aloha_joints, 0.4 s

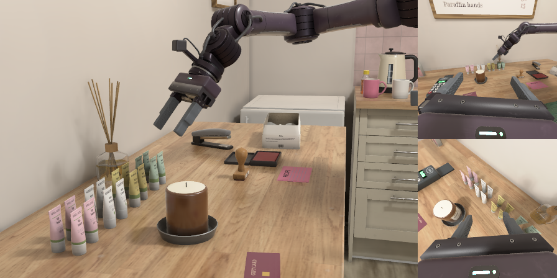R joints 65 68 -65 92 -50 -18 -86, 649 -364 167, 66 7 -74, 13 -99 2, 70. L joints -11 9 16 135 -69 -7 -149, 435 70 258, 57 -82 -9, -82 -56 -12, 110. Torso joints 829. Camera 1051 531 361, -47 -85 -22, -87 49 -2
[-0.191, 0.164, 0.273, 2.350, -1.208, -0.123, -2.598, 1.00, 1.136, 1.179, -1.132, 1.606, -0.868, -0.310, -1.501, 0.63, 0.829]

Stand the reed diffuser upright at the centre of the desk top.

[-0.190, 0.164, 0.273, 2.349, -1.208, -0.123, -2.598, 1.00, 0.985, 1.423, -1.132, 1.636, -0.548, -0.175, -1.576, 0.63, 0.829]
